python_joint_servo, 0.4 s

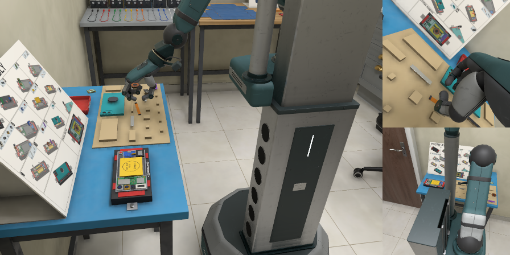R joints -91 28 121 -8 0, 32 527 55, 0 4 -100, -2 100 4, 6, tips 17 32 106, 18 62 108, 6 43 74. Torso joints 600. Base. Camera -923 556 542, 83 -18 -53, -19 -98 3
arm.servo_j([-1.596, 0.490, 2.115, -0.147, 0.003])
arm.gripper.move(0.006)
arm.move_thumb(0.017, 0.032, 0.106)
arm.move_index(0.018, 0.062, 0.108)
arm.move_middle(0.006, 0.043, 0.074)
torso.move(0.600)
base.move(0.000, 0.000, 0.000)

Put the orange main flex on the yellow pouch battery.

arm.servo_j([-1.599, 0.489, 2.118, -0.149, 0.004])
base.move(0.043, 0.002, 0.090)
